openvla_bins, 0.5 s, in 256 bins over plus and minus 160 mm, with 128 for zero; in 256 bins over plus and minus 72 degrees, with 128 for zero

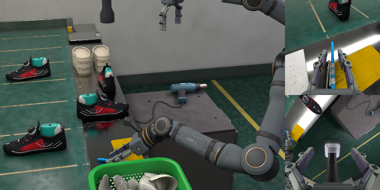R 111 -270 1657, 1 91 42, 54 -36 76, 106. L -100 216 1439, -78 49 39, 18 -42 89, 34. Camera 823, 0 -91 -42

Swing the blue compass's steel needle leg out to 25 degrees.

128 128 128 128 128 128 255 128 128 128 128 128 128 0
